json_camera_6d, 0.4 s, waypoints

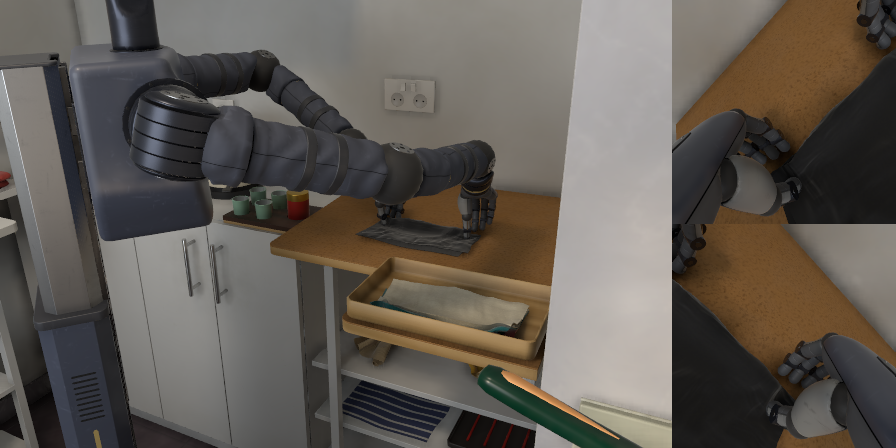R 290 16 1392, 3 93 37, 27 -37 89, 31, tips 16 37 124, 21 83 125, 4 82 125, -13 83 122, -27 86 109. L 119 -13 1477, 4 93 37, -66 30 -69, 31, tips 16 -36 124, 21 -83 126, 4 -82 125, -13 -84 122, -28 -86 109. Base. Camera 1421, -3 -93 -37
{"right": {"position": [0.290, 0.016, 1.392], "rotation": [-0.961, -0.071, 0.267, 0.274, -0.368, 0.889], "gripper": 0.031, "thumb": [0.016, 0.037, 0.124], "index": [0.021, 0.083, 0.125], "middle": [0.004, 0.082, 0.125], "ring": [-0.013, 0.083, 0.122], "little": [-0.027, 0.086, 0.109]}, "left": {"position": [0.119, -0.013, 1.477], "rotation": [0.749, 0.222, -0.625, -0.662, 0.303, -0.686], "gripper": 0.031, "thumb": [0.016, -0.036, 0.124], "index": [0.021, -0.083, 0.126], "middle": [0.004, -0.082, 0.125], "ring": [-0.013, -0.084, 0.122], "little": [-0.028, -0.086, 0.109]}, "base": [0.000, 0.000, 0.000]}

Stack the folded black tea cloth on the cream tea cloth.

{"right": {"position": [0.290, 0.019, 1.393], "rotation": [-0.961, -0.072, 0.266, 0.273, -0.368, 0.889], "gripper": 0.031, "thumb": [0.016, 0.037, 0.125], "index": [0.021, 0.083, 0.125], "middle": [0.004, 0.082, 0.126], "ring": [-0.013, 0.083, 0.122], "little": [-0.028, 0.086, 0.109]}, "left": {"position": [0.119, -0.011, 1.477], "rotation": [0.748, 0.223, -0.625, -0.662, 0.303, -0.685], "gripper": 0.031, "thumb": [0.016, -0.036, 0.124], "index": [0.021, -0.083, 0.126], "middle": [0.004, -0.083, 0.125], "ring": [-0.013, -0.084, 0.122], "little": [-0.027, -0.086, 0.109]}, "base": [0.000, 0.000, 0.000]}
